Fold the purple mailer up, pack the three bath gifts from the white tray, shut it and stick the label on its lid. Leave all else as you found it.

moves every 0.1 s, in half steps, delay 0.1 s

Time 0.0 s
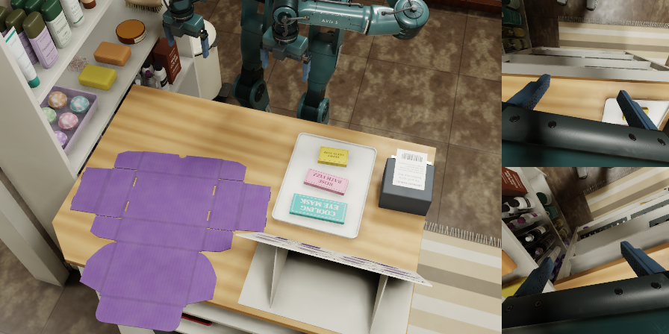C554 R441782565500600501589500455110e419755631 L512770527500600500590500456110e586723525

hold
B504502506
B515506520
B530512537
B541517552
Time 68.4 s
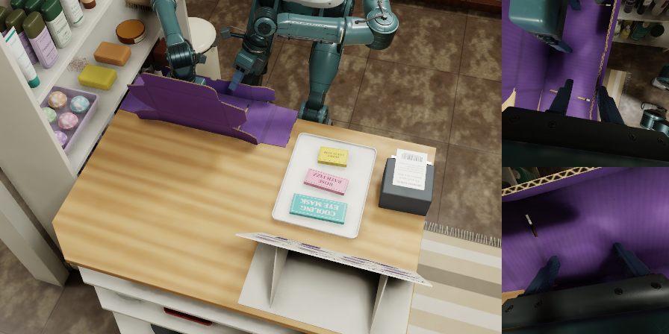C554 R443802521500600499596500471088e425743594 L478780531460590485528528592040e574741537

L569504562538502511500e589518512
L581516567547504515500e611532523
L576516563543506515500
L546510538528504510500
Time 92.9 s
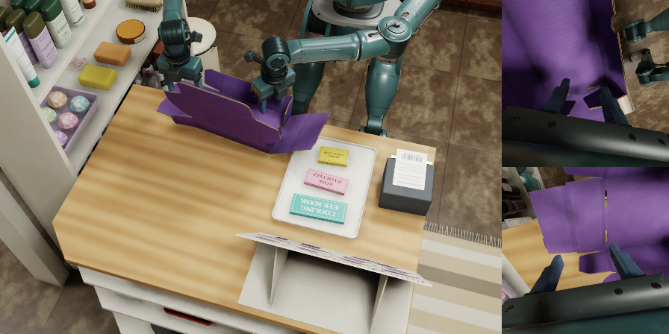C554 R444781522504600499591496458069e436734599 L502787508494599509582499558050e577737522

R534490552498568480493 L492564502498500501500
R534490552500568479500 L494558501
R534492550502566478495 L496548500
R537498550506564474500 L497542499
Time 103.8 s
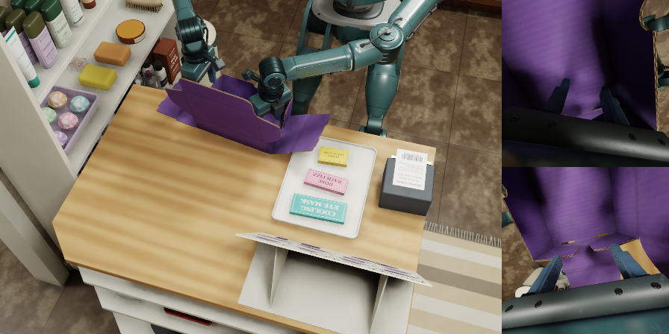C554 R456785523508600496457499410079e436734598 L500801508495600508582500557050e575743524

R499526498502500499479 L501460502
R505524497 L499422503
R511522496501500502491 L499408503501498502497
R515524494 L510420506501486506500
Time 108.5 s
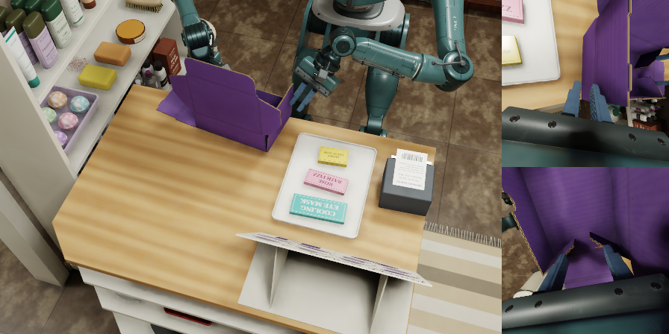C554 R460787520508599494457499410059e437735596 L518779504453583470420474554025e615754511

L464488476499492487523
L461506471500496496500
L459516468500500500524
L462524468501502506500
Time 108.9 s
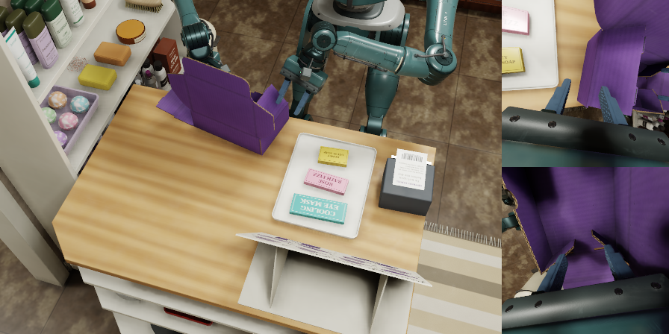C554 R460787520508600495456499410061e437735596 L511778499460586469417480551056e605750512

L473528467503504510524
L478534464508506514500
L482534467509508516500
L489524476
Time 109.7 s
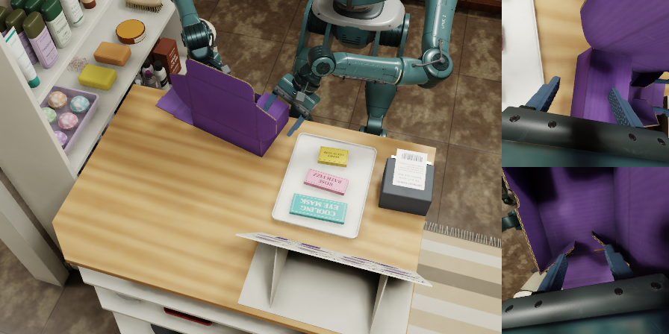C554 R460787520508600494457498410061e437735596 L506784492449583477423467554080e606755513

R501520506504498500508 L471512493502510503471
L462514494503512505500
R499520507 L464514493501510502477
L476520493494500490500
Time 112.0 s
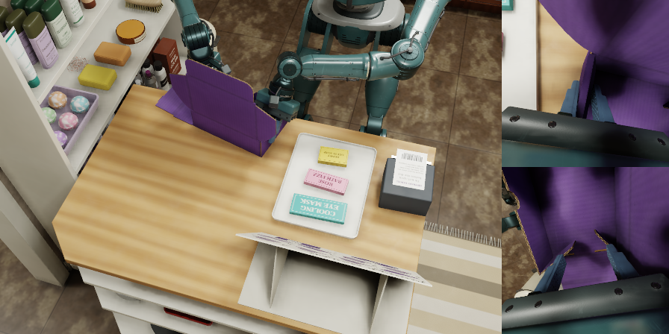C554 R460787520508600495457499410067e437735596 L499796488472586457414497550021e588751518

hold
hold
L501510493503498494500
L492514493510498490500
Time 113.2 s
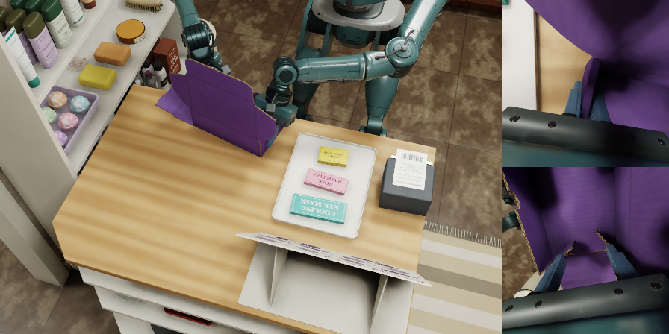C554 R460787520508600495457499410067e437735596 L499798486477590462413499549013e585750519

L499506498501500497495
L497506499500500500495
L497506499500498500495
L497506499500498500495
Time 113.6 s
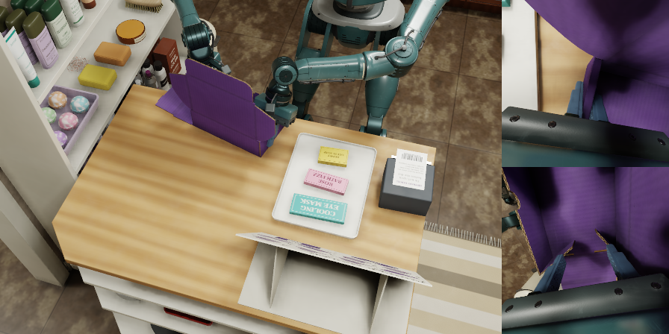C554 R460787520508600495457499410067e437735596 L499798486478590462413500550009e585750519

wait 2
R499512507503498501506 L497506499500498500504
R498504508503500501500
R490492510503504501500
R479480512502510499494
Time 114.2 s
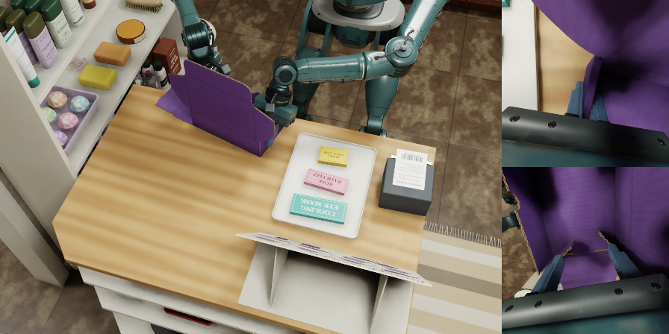C554 R460786521508600496456500410073e437734596 L499798486478590462413500550009e585750519

R474472510500512500500 L498508497495500503500
R477470508500512500494 L500512496490504508500
R486482503500508500495e497486506 L500518496490504508500
R494494501 L501524497493504504500
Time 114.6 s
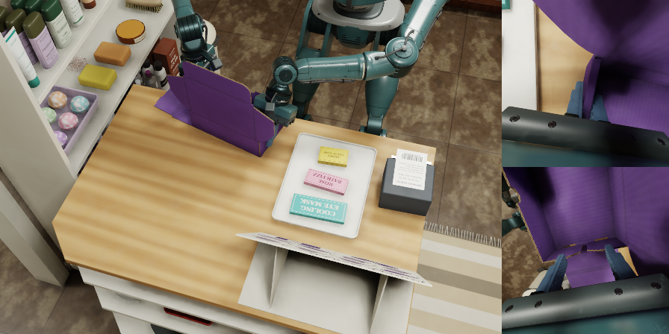C554 R455781523508600495449500414061e436732599 L498798486475587458414500550010e586751519

L501534497
L502540499498502501510
L502542499498502501508
hold
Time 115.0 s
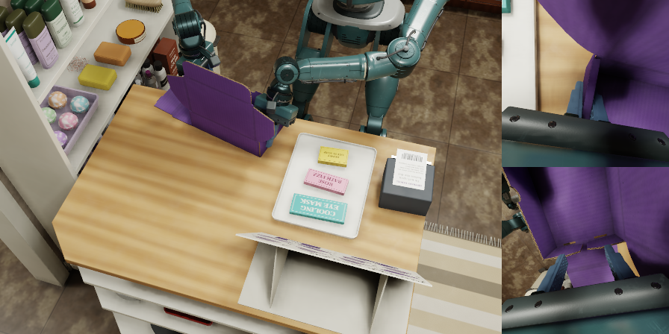C554 R455780523508600495448500414061e436731599 L498799486475587457414500551016e586751519

hold
L502532495493502504500
hold
hold
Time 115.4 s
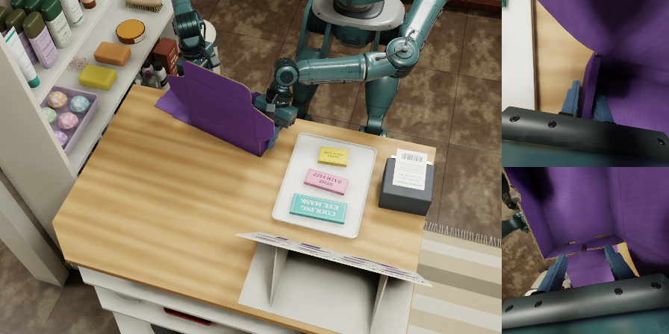C554 R455780523508600495448500414061e436731599 L499800486476588460414500551018e586751519

hold
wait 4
R501502497
hold
hold
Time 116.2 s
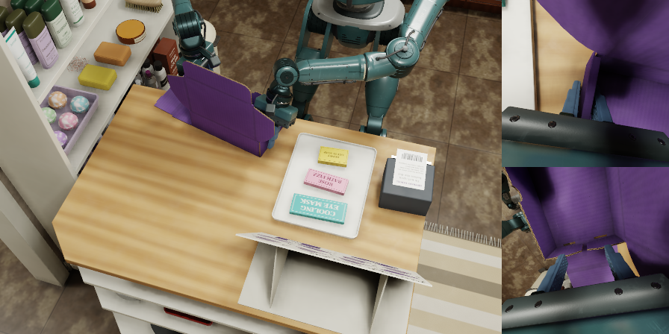C554 R455780523508600495448500414061e436731599 L499800486476588460414500551018e586751519

hold
L501510493
L501492493491500505482
R499500498 L499488494490500506500
hold
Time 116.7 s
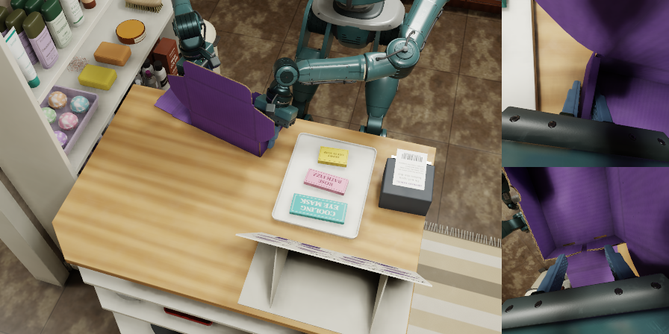C554 R455781523508600496448500414061e436732599 L499798485476588459414500551011e587751519

hold
hold
hold
L501502502
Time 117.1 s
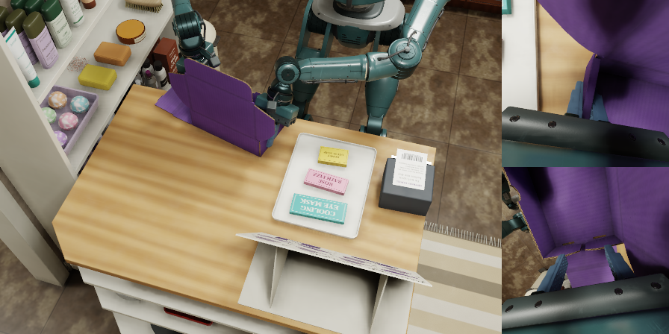C554 R455780523508600496448500414061e436731599 L499798485474586457414500551009e587751518

L509502509498492501500
L520502519500484500500
L524502523500482500500
R497500504499502498485 L524502523500482500500
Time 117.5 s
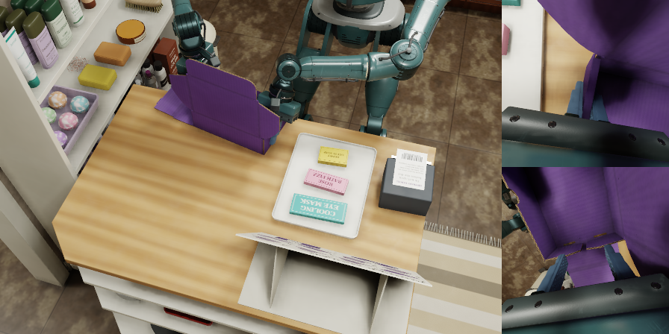C554 R455780523508600496448500414061e436731599 L502798489478586455410500543009e589752518

R485502518491512484500 L524500523500482500500
R472502532484522470469 L522500522498482501500
R463502541482528464500 L512504514
R463500541481528462472 L505508504500496500500
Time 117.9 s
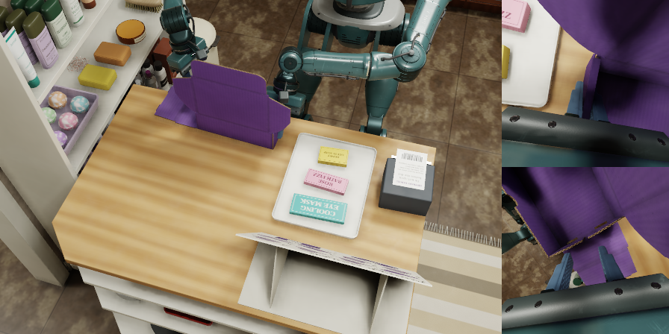C554 R450780529524596484437503423034e434733612 L506798493483586452406500533009e590753517

R465502540480528461500 L502510499
R465504540480532461484
R477522549489546460500
R491544558497560458492
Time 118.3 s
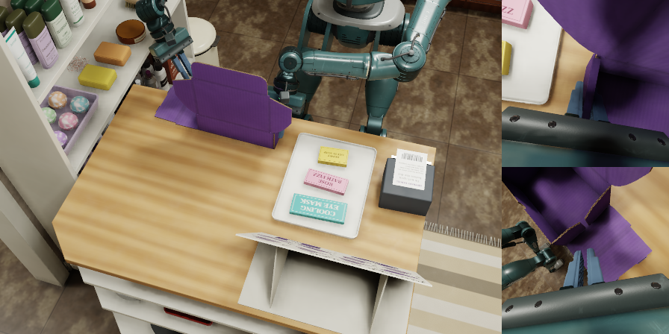C554 R443782538543583464421515441008e435733632 L507798493484587453405500532009e590753518

R496554559497568458500e523486599
R498554554495566462500e527484590
R506556540484558468500e528486576
R510554526476550477500
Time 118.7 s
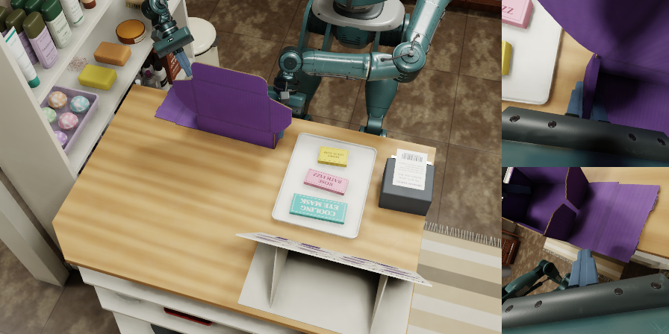C554 R444794549541567439409538481000e441729650 L507798493484587453405500532009e590753518

R506536515483530489500
R500512504
R499500498500502500500
hold
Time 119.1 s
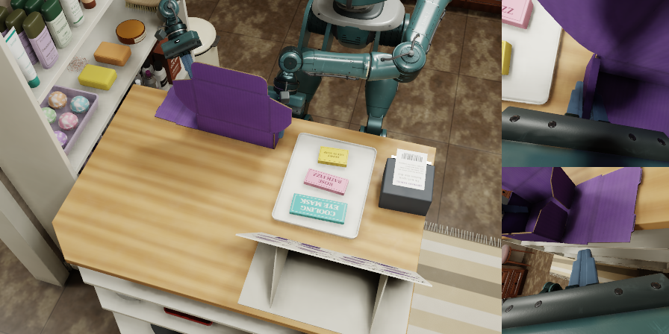C554 R444798551535560428409541491000e443729654 L507798493484587453405500532009e590753518

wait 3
R500500500
R501500502
hold
hold
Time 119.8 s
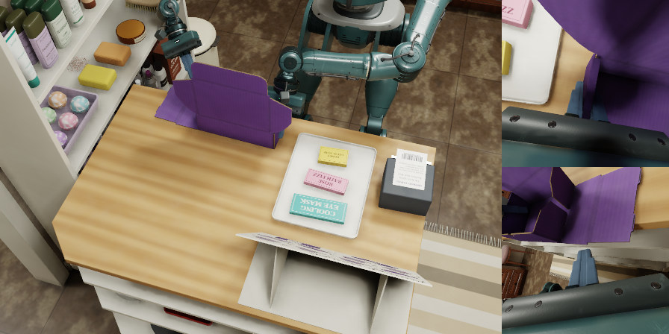C554 R445798551535561429409541491000e443729655 L507798493484587453405500532009e590753518

hold
R505526484489500504500
R509550470480502509500
R510552465484502509500
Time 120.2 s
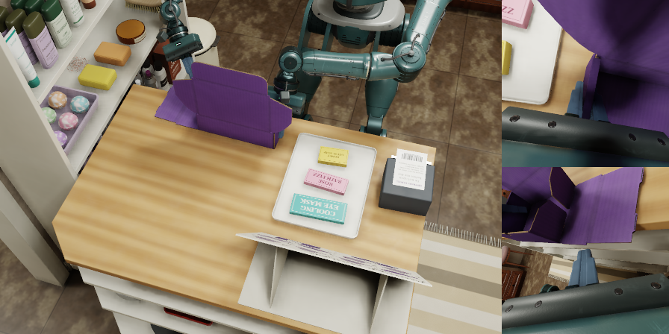C554 R446803548533556424408538488000e441732652 L507798493484587453405500532009e590753518

R512540464491500505500
R514532463
R514524463
R506500478
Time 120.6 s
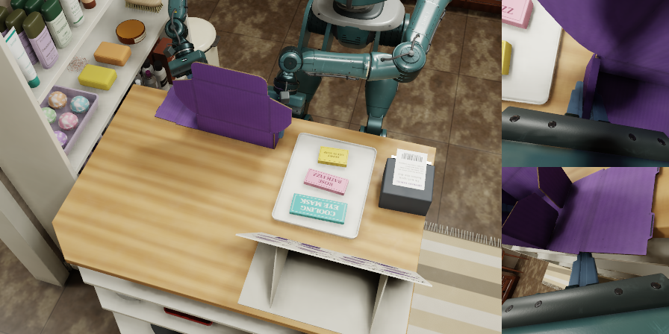C554 R448811541532554422407535487000e438735642 L507798493484587453405500532009e590753518

R499476494
R495462503
R497456502503502501500
R503452498506500499500
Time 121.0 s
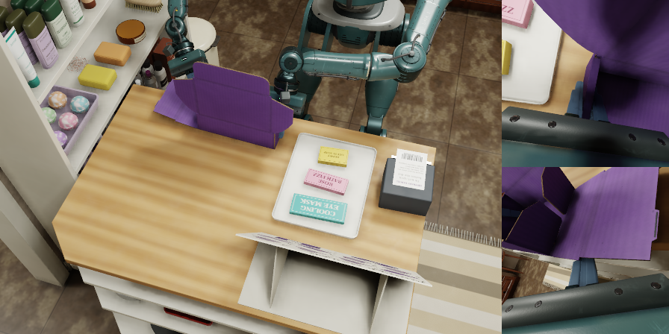C554 R448804540531555422407535487000e439733646 L507798493484587453405499532009e591753517

R509452495511500496500
R513454490515500494500
R517456486518500492500
R521460484520500491500
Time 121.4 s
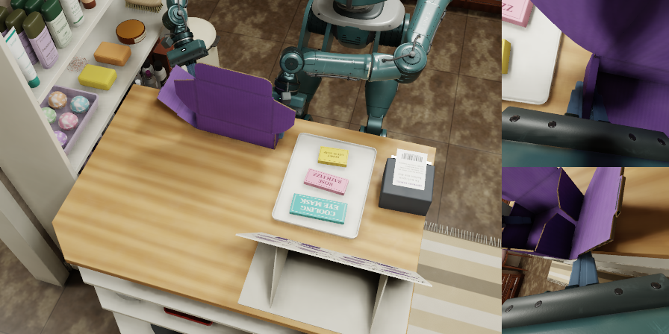C554 R451794538533561428409540491000e439731647 L507798493483587453405498531010e591754517

R524462482522502495510
R521456484523508505509
R513450486526516518514
R508446486526522522500
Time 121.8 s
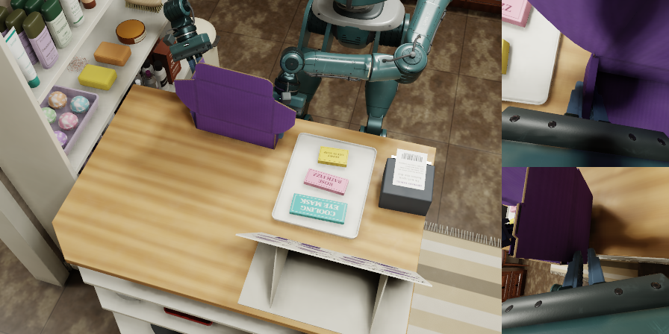C554 R454785535526575439407536504009e438731643 L506798493483587453405498532010e591754517

R508448482526522522522
R508460473521518518500
R511480462511510512538
R510500456505504504500
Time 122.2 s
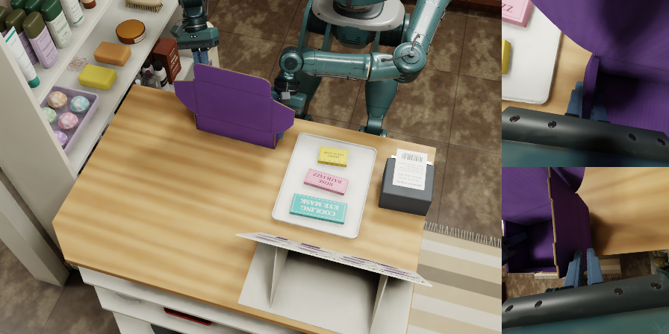C554 R455777530508585449404521520011e435733632 L507798493484587453405499531009e590753518

R508514452502500499540
R506522453500498496540
R502528458498496492540
R497532461497492486540
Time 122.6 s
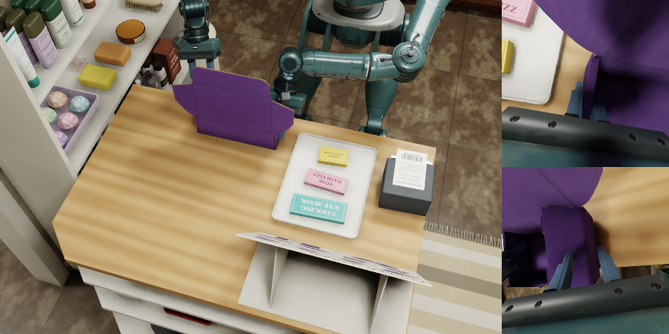C554 R456780521510585449405523520048e434735622 L507798493486587453405501530009e590753518

R494534464497490481517
R499528473496492484500
R509516479497494490486 L497504502
R514512483499496494500
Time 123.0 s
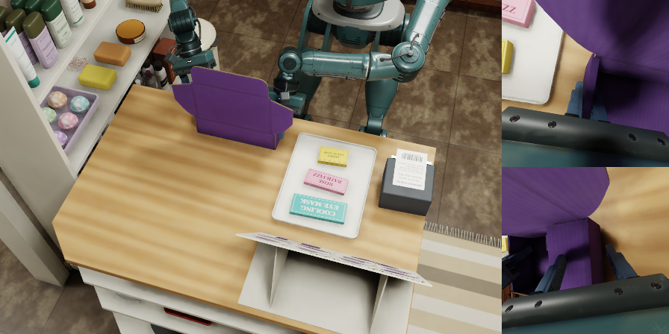C554 R456785515523582448407534513056e434738618 L507798493485587453405500530009e590753518

R514510488500498496490
R511516491503504505500
R507522496507512521500
R503526498510518531500
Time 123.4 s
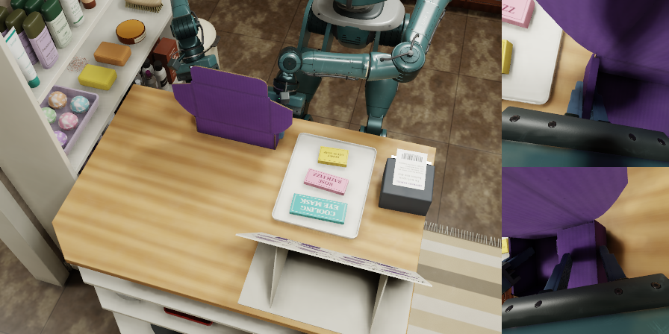C554 R458787513517584449406529516046e434739615 L507798493485587453405500531009e590753518

R499526498511520537493
R494530497509518536500e504500461
R494538494503516530488
R490540494499510519500
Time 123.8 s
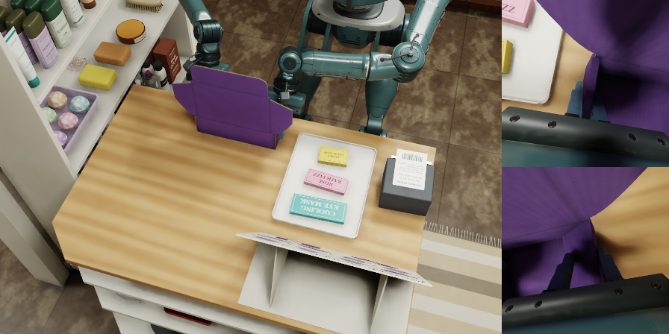C554 R457792513487587453405502530033e435739608 L507798493485587453405500531009e590753518

R490542494497504506490
R489534497498500501484
R492524498500500500490
R489524501502502499490
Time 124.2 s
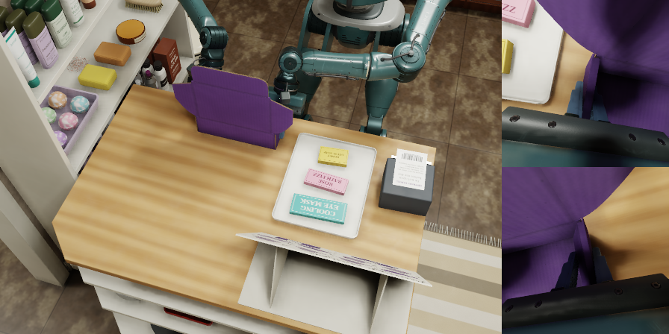C554 R456795512484585451405501531023e435740608 L507798493485587453405500531009e590754518

R487524501503502501490
R487524501504502503490
hold
hold
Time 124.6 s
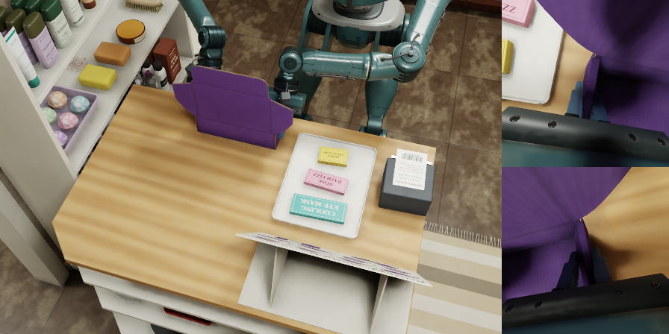C554 R455795512486585450405502531021e435740609 L507798493485587453405500531009e590754518

hold
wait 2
R487524501505502504510
R487524501505502504507
hold
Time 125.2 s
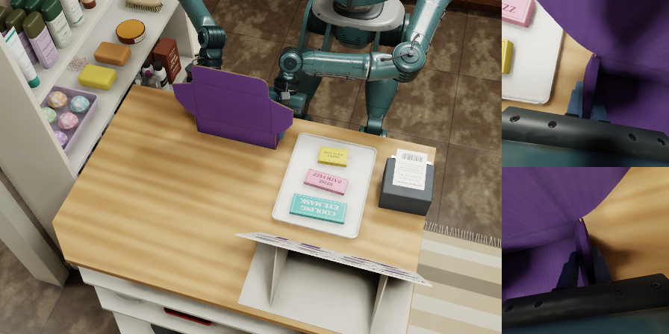C554 R455797512485586451405501531029e435741608 L507798493485587453405500531009e590754518

R494510501
hold
R501508511509498500500
R510512522516496496485
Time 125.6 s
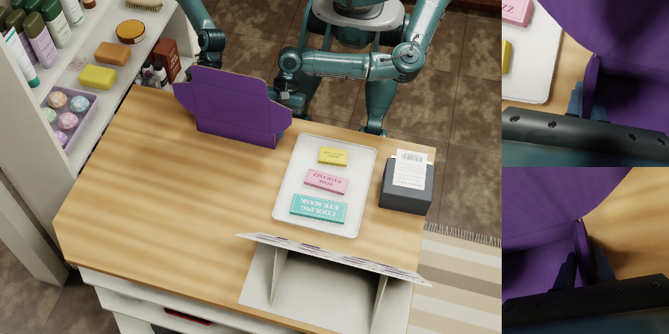C554 R455798513485587453405500531029e435741608 L506798493484587453405500532009e590754518

R507510521514496497500
R502510515509498500490
R497510511505498502490
R494510510505498502490
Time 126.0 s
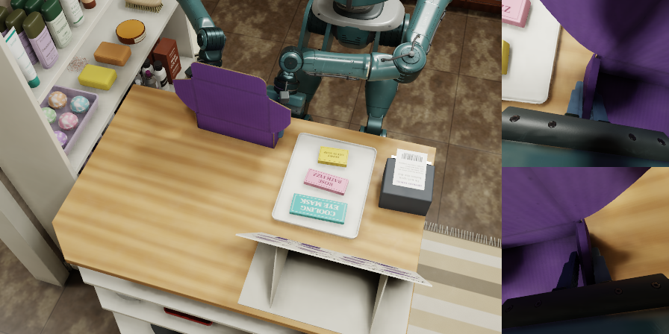C554 R455798515487589456405501531021e435740608 L506798494483587453406500534009e590754517

R495510507505496502490
R497512506504496503490
R497512506504498503491
R498512505504498503491
